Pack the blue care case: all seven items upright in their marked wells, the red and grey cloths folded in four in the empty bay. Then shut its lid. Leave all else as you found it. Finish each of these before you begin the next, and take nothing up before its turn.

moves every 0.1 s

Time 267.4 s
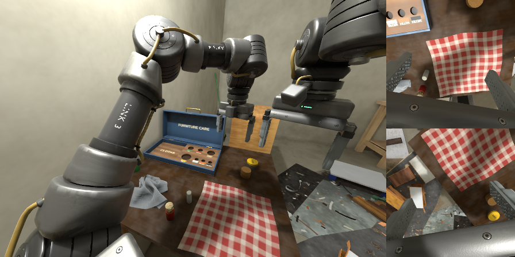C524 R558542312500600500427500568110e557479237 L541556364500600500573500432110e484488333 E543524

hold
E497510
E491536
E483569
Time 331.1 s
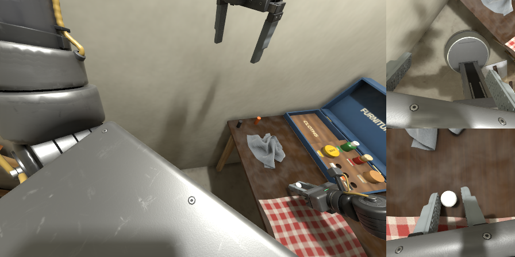C556 R605639279486587548596500529028e653553203 L527535335500600500558500418110e462467322 E535555

hold
R500500500500500500496
hold
R500500500500500500496
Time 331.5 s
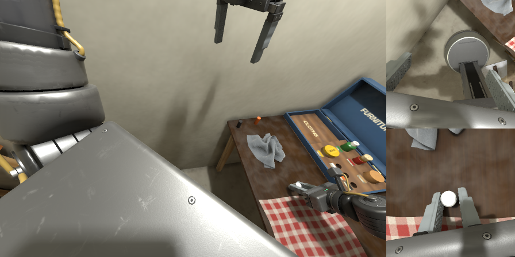C556 R605639279486587548596500529020e653553203 L527535335500600500558500418110e462467322 E535555

hold
R500499500500500500496
hold
R500500500500500500496
hold
R500500500500500500505
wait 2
R499496500
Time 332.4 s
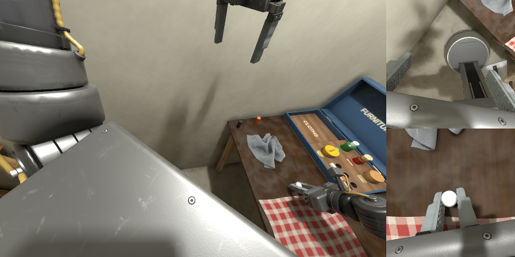C556 R605639279486587548596500529019e653553203 L527535335500600500558500418110e462467322 E535555

R499491500
R500482500
R501474500
R509467503500502500500
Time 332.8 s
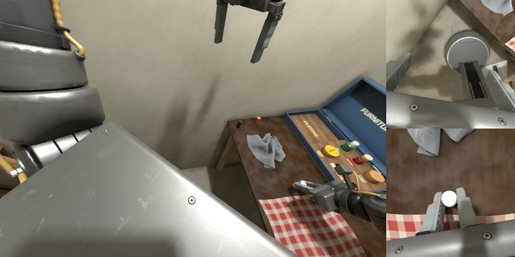C556 R605631279486587548596500529019e653549202 L527535335500600500558500418110e462467322 E535555

R519467507500505500500
R532477512500508500500
R542489516500511500500e499489496
R548497517500513500500
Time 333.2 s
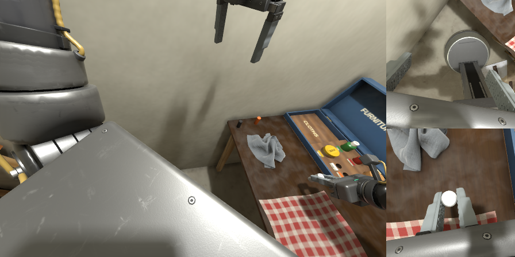C556 R618623284491587549598500518019e653542199 L527535335500600500558500418110e462466322 E535555

R549499518500513500500
R548500517500513500500
R548500517500513500500
R548499517500513500500
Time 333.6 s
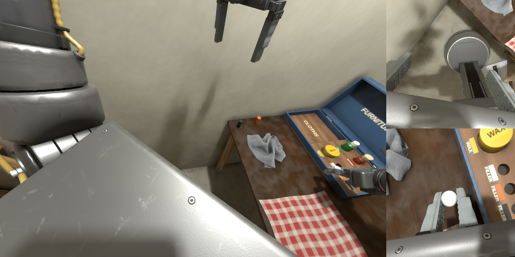C556 R638622291499587550600501500019e653542199 L527535335500600500558500418110e462466322 E535555

R548499518500513499500
R549500518500514499500e500498513
R546501516500513499500e500499515
R537506513500510500500e500501514 Le500499500
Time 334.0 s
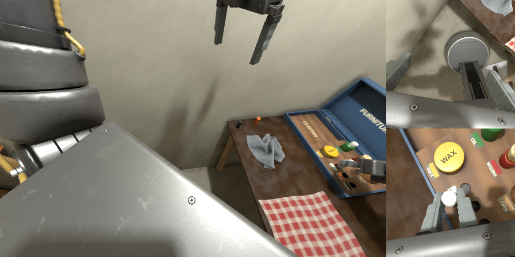C556 R656624297508587549598500483019e653543204 L527537335500600500558500418110e462467322 E535555

R524512509500506500500e499505512
R512514504 Le500502497
R505510501501502499500
hold
